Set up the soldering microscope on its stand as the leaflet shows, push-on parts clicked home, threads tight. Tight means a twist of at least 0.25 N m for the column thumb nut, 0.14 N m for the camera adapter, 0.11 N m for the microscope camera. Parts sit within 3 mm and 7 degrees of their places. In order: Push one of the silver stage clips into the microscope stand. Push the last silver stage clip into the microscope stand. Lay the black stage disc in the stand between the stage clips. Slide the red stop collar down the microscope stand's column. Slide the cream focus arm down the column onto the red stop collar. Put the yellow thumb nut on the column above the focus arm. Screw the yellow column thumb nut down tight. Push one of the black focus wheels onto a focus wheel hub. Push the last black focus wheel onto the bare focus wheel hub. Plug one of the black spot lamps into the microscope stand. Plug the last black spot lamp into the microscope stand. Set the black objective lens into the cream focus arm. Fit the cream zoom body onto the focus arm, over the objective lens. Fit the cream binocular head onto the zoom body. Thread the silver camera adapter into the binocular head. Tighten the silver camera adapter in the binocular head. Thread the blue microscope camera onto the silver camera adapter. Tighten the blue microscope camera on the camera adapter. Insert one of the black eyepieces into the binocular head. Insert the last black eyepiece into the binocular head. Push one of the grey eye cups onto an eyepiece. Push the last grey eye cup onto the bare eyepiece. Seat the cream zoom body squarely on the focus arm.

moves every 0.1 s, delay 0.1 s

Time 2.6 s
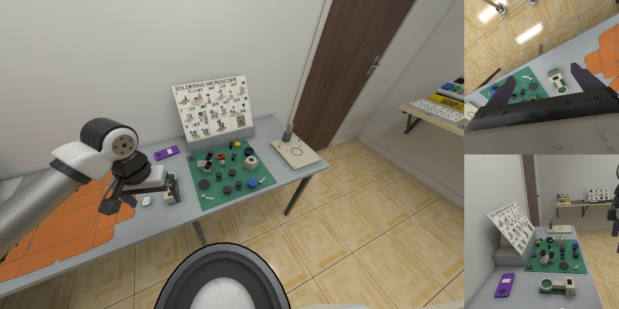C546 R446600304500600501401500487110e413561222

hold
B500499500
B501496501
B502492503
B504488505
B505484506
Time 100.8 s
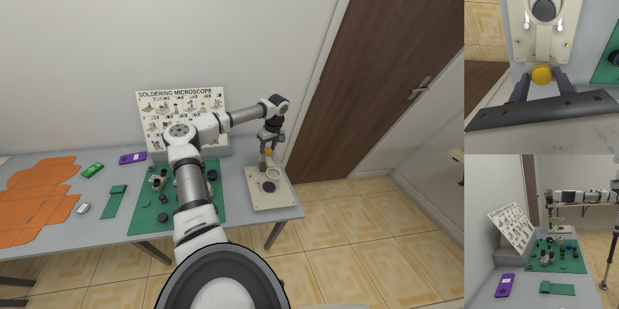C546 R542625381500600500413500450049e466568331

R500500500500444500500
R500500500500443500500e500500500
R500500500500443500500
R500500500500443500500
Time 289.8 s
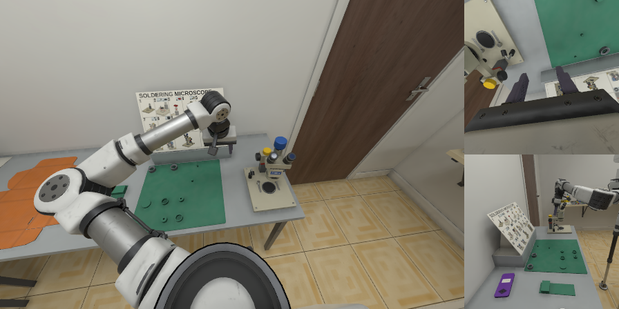C546 R488608361502597523400504493055e420569292

R449532520496496500500
R449532521495496500500e495517490
R449532521495497500500e498517495
R449532521495497501500
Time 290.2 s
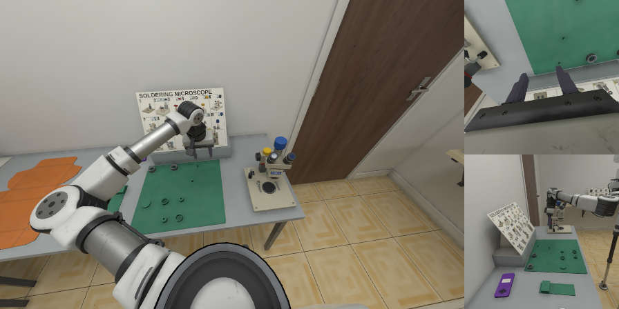C546 R466622370502599515401504488055e416577286

R449532520496497501500
R449532521496496501500
R448532521496496500500
R449532521495497500500
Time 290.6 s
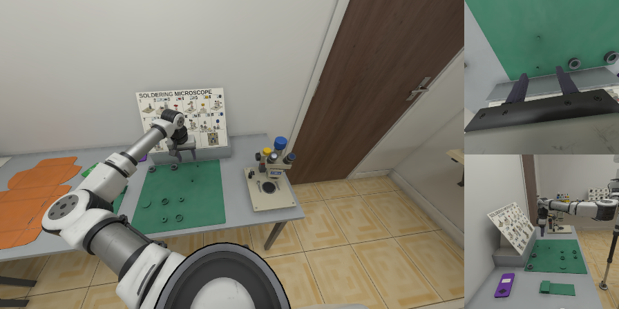C546 R444636378501600508401502483055e417582286

R451531521495497501500
R456529520496497501500
R463526517498497501500
R477524511499498501500
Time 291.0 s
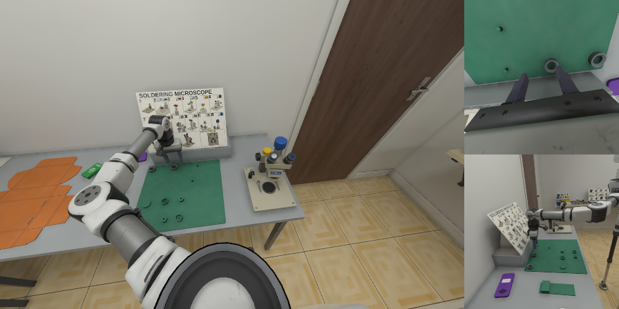C546 R424649386501600501402501479055e421586294

R490521506
R499512503
R500504501
hold
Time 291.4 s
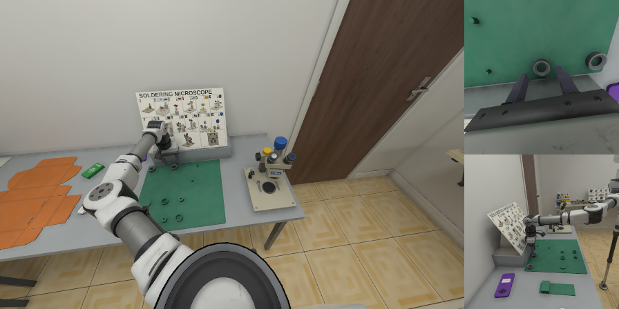C546 R420656388500600500403500478055e424589297

hold
R500506500
R500513500
R500516500
R501514500
